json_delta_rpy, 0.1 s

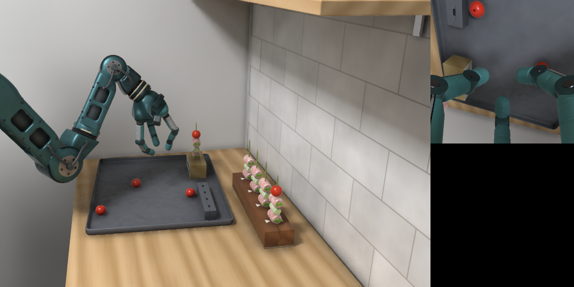R 485 200 143, 19 14 -97, -90 41 -12, 37, tips 0 -26 152, 23 13 152, -23 13 153. Base. Camera 355 -980 587, 22 91 -35, 97 -24 1

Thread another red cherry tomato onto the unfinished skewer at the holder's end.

{"arm": {"position": {"x": -15.3, "y": 9.2, "z": -18.1}, "rotation": {"roll": 0.0, "pitch": -0.2, "yaw": 2.9}}}
